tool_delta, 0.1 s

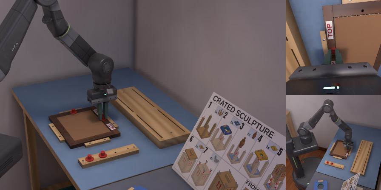R -140 871 1606, 1 100 1, -87 1 -49, 12. Base. Camera 905, 1 43 90, 100 -3 0

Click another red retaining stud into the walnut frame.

R501501503499500500516 B500500500
